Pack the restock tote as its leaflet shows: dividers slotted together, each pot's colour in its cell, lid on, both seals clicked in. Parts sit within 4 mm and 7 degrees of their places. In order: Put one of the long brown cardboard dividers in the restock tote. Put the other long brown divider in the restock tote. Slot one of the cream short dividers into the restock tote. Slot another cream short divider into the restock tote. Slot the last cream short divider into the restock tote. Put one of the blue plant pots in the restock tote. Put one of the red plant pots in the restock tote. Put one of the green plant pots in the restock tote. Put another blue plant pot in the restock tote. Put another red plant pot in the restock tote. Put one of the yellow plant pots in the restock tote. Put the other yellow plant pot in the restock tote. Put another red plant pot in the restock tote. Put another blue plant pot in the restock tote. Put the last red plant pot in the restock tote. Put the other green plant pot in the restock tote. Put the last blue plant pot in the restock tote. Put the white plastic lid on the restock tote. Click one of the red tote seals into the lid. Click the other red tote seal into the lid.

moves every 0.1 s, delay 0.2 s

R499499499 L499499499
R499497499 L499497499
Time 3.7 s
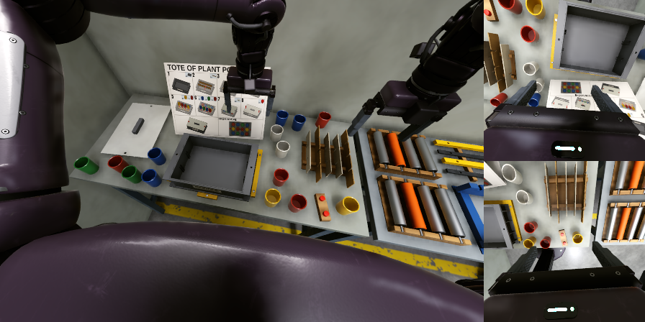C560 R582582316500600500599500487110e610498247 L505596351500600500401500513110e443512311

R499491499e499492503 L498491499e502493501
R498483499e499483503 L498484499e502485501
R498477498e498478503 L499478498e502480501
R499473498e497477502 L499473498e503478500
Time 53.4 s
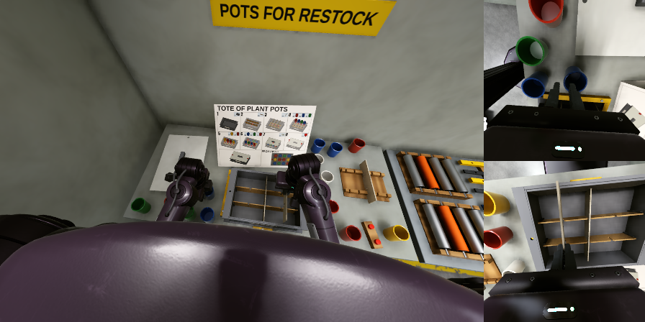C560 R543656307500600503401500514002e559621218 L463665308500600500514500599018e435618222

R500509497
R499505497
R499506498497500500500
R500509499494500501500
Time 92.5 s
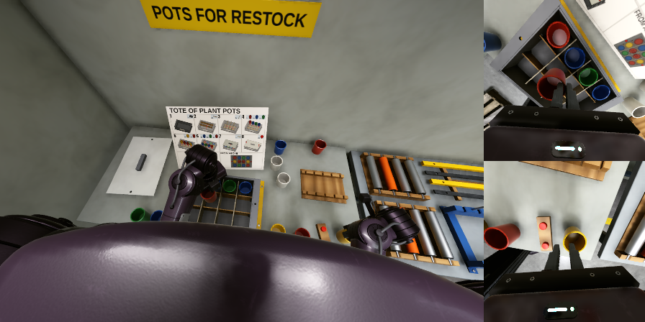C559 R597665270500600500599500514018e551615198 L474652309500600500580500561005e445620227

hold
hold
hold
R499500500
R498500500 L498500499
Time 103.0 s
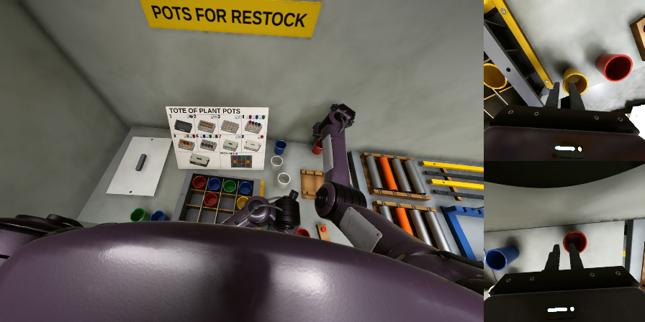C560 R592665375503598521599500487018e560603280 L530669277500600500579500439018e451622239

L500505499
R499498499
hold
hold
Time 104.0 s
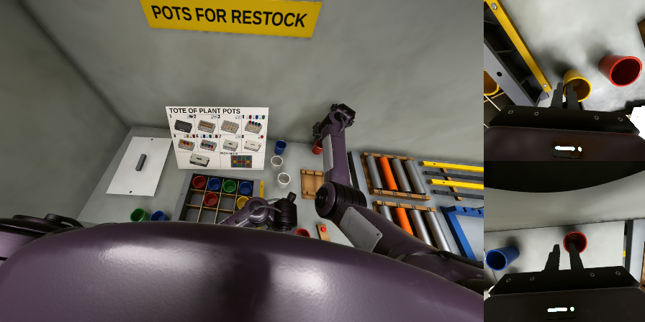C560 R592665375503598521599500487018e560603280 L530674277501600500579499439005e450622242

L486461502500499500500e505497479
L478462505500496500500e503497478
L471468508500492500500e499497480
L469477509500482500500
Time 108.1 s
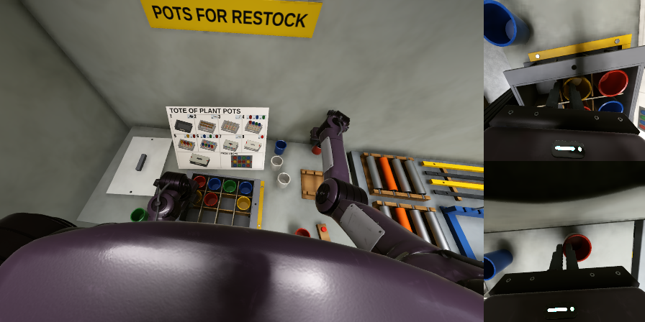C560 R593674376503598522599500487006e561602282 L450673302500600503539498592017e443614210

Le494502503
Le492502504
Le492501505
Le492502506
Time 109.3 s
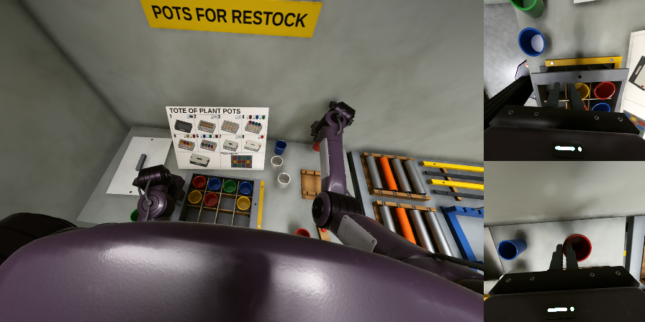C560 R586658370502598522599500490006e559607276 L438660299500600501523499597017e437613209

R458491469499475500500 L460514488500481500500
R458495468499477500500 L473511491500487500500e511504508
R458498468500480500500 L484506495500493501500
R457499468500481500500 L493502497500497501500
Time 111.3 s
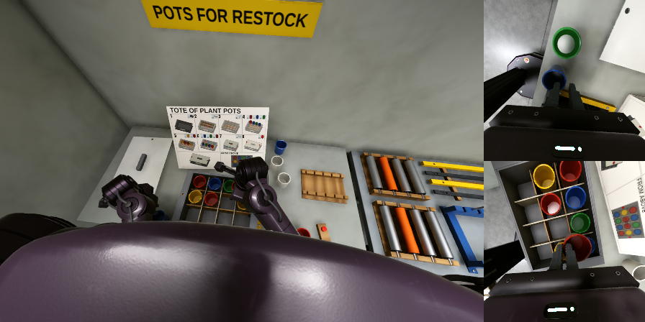C559 R494652303479598506526500597006e553622228 L417665293500600500487500599017e452614212

R489499490500495501500
hold
hold
hold
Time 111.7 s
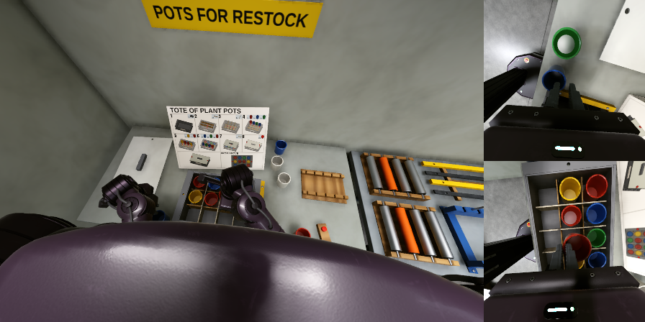C559 R485652297478598503513500599006e552622228 L417665293500600500487500599017e452614212

hold
hold
L501499499
hold
L502499499
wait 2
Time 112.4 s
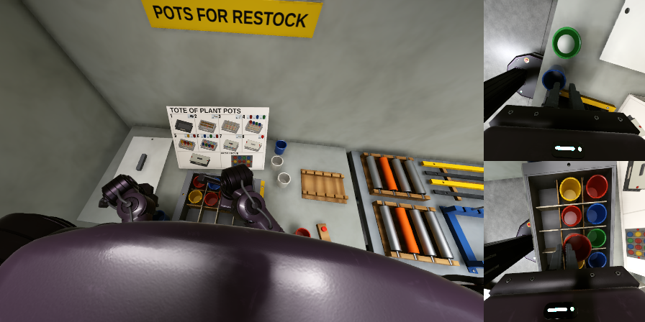C559 R485652297478598503513500599006e551622228 L417665293500600500487500599017e452614212

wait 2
Le491501500
hold
R500502499 L500501499e489501501
R500508499 L500505500e494501503
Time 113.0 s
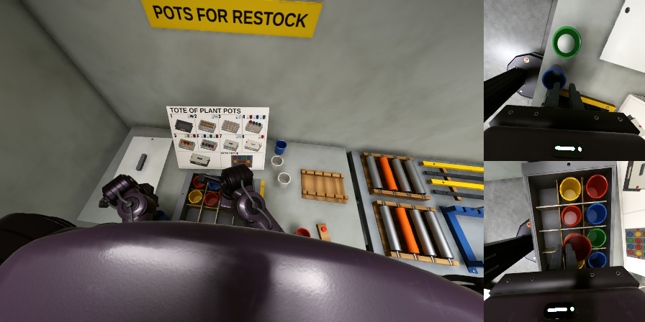C559 R485652297478598503513500599006e551622228 L418665293500600500487500599017e450614211

R501517500 L500510500e503502504
R501528500 L501516500e512502506
R500534500501500500500 L501518500500500500482e513502507
R500535499 L501513499e508501505
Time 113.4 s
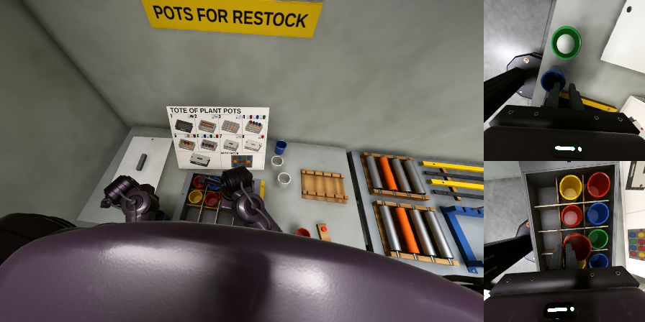C559 R485656297478598503513500599006e551622226 L417668293500600500487500599017e449615212

R501529499501500500512 L500506499e503501502
R501517499
R501507499
hold
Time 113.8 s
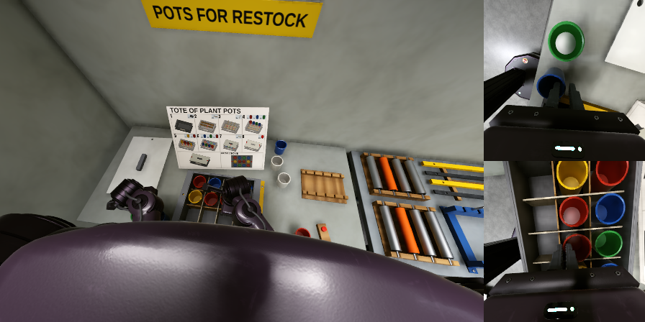C560 R485671297478598503513499599006e548621222 L417674293500600500487500599017e453616215

hold
hold
hold
R502491499 L501493499
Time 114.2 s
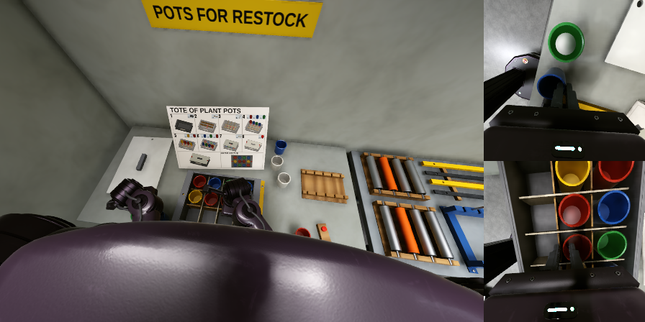C559 R485673298478598504513499599018e548621222 L417673293500600500487500599005e452616215

R506482498 L501484499
R519476494500499499500 L504471499
R534476489499497497500 L507461499
R546484485499495496500e527498488 L512460499500503500500
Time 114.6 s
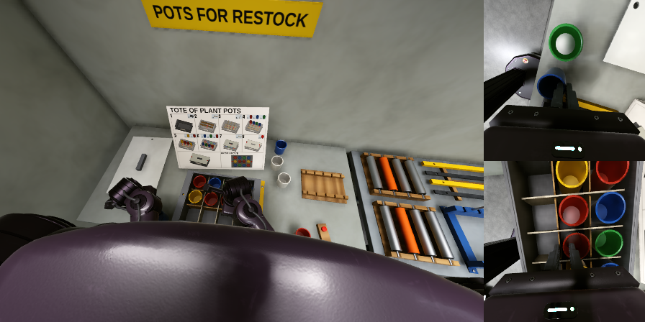C560 R486669297478598504513499599018e549622222 L417670293500600500487500599005e450615213

R553493483499494495500e528496481 L517465499500508500500
R555499484499494495500e525494476 L521474500500517500500
R554501484500494495500e521492473 L525481500500525500500
R554502484500494495500 L531489501500529500500
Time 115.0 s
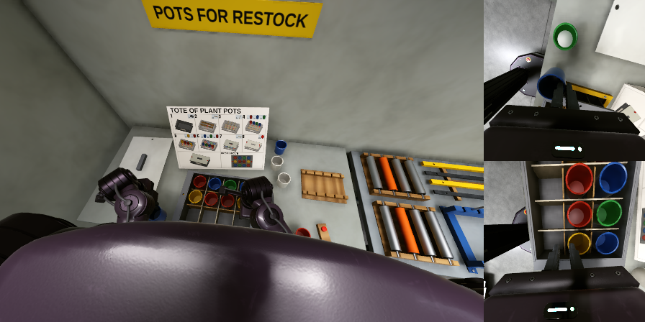C559 R504662292484599502506500600018e560621216 L422655294500600500493500600005e436612209

R554502483500494495500 L535495501500531499500
R554503483500495495500 L537500500500531499500
R554504484500495495500 L539503500500531500500e487499504
R553505485500495495500 L538504500500530500500e486500508
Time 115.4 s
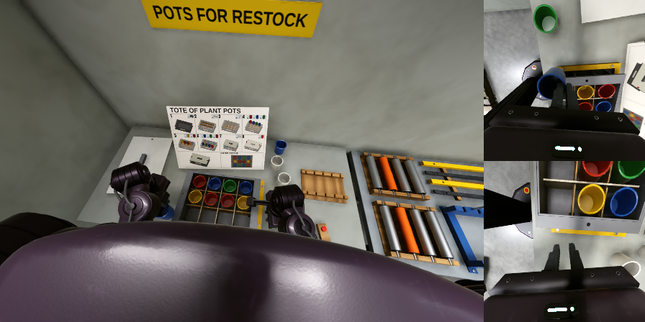C559 R528663285490600500497500600018e567616202 L435649294500600500535500594005e430611208

R549505486500495495500 L534505501500527499500e491502510
R537503489500496496500 L526504501500520499500e496503508
R524502492501497497500 L516502501500512499500
R512501496 L507500500500506500500
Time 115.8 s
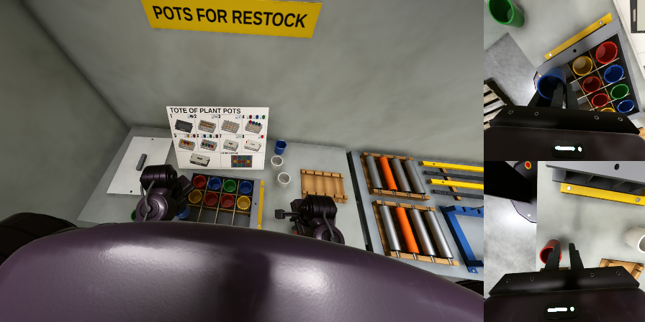C559 R551665279497600500489500599018e564610190 L451651295500600500572501569005e424611211

R504500499500500499500
R500500500
hold
hold
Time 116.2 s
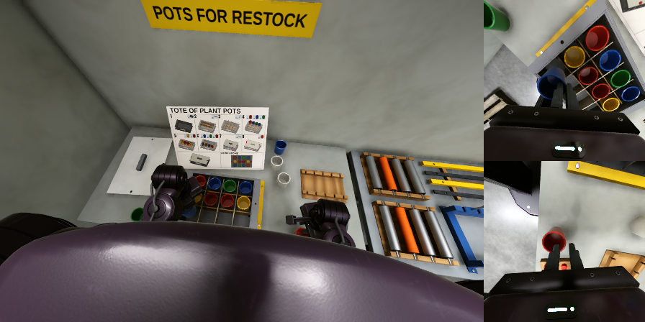C559 R557665277500600500487500599018e562608187 L455652295500600500580501560005e424612213

hold
R499504499 L500506499
R499509500 L499515498500500501500
R499516500 L499526498499500502500
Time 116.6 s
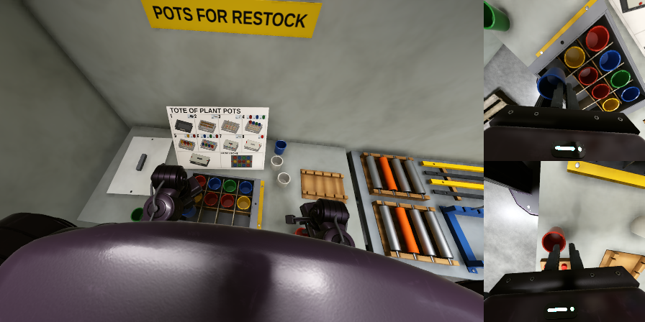C559 R557666277500600500487500599018e563608187 L455652295500600500580500560005e424612213

R499519499500500500482 L499534498
R499515499 L499535499
R500508499 L499532499500499501513
R501503499 L500521499
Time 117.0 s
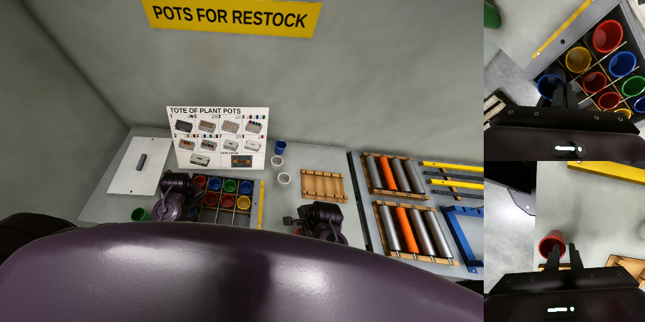C559 R557673277500600500487500599018e561609188 L455665294498600498580503560005e426611211

L500510499500500500500
hold
hold
R500501499
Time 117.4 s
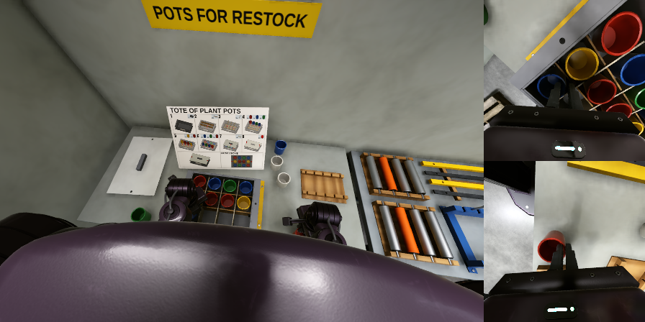C559 R557674277500600500487501599005e560609188 L455673295498600498579503561018e430612210

hold
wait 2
R500494499 L499492499
R498484499 L497483499
R492470500 L487475499
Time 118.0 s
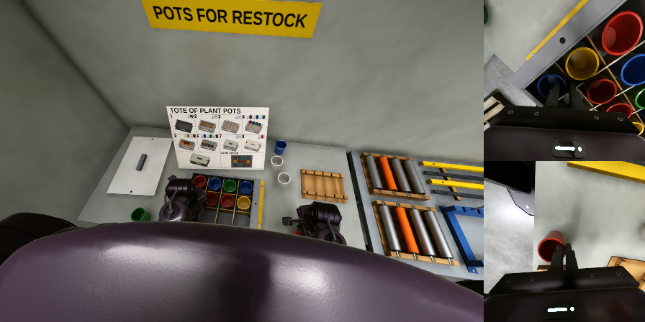C559 R557674277500600499487501599005e560609188 L454673294497600498579503561018e430612210

R485461503500499500500e528502508 L476472499500498500500e501498494
R474462506500495500500e532507518 L472478500501487500500e506499495
R463469507500491501500e527511527 L471487500501475499500e511500495
R456479508500487501500e517514533 L466493500501469499500e517502497
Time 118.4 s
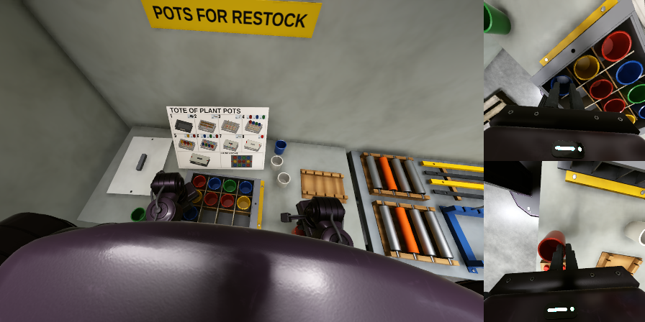C559 R552660278500600500485500599005e568609189 L447662295498600499577503564018e429611209

R451488509500485500500e504516537 L460495501501468499500
R449495510500486500500e494517538 L453499501501467500500
R448498510500487501500e485516537 L449503500501467500500
R447500510499487501500e479514536 L448507500500467500500
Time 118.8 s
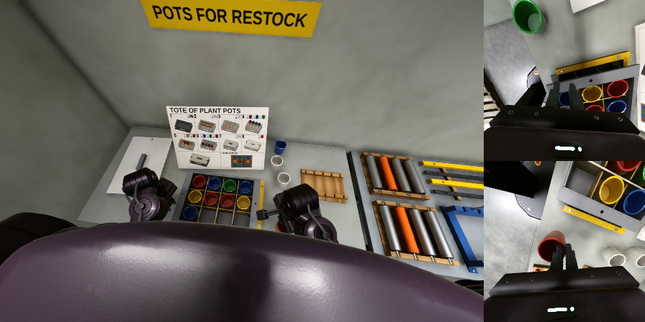C559 R532652282501600500466500594005e576614203 L431659295500600500540500592018e437612207

R448500510500487501500e475511535 L449509500500468501500
R449499510500487501500 L450510500500469501500
R453499508500488501500 L453510500500471501500
R465499506500491500500 L465507500500478501500
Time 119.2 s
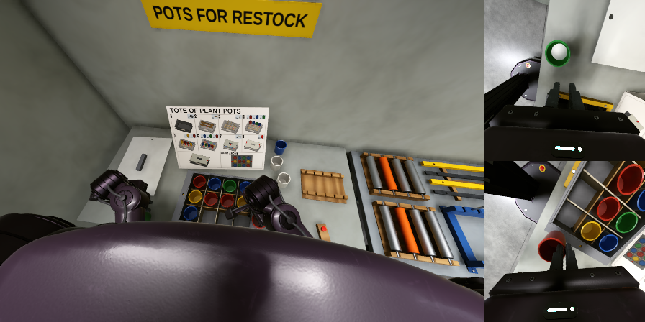C559 R510652286500600500449500586005e569621219 L409662295500600500491500600018e445616215

R479499503500495500500 L477503500500486501500
R491499500 L490500499500493501500
R499499499501499501500
hold
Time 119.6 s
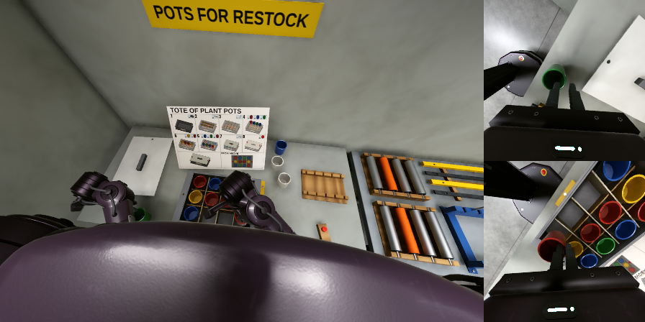C560 R497652289501600500439501580005e560622228 L396665295500600500463500593018e445619224

L501499499500500500500
hold
R500501499 L500501500
R500506499499500500500 L500504500
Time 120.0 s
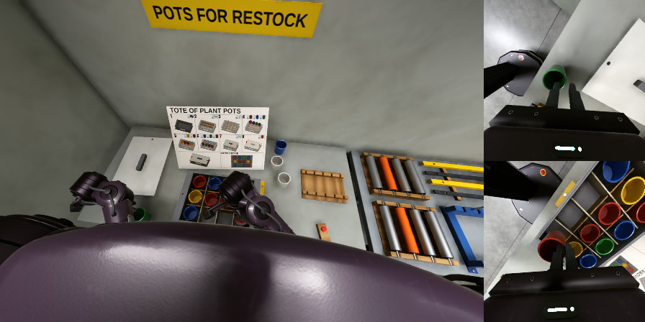C559 R497652289500600500439500579005e560622229 L395665295500600500462500592018e444620225

R501514498498500499500 L500509500
R501524498498500499500 L501515500
R501533498498500499500 L501519500500500500482
R501535498 L501515499
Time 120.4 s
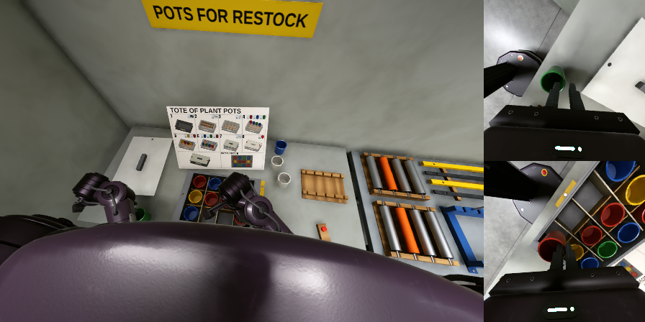C559 R497657289501600498439502579005e559622228 L395668296500600500462500592018e446620226

R501532499500500500513 L501508499
R501521499
R500510499
R500503499
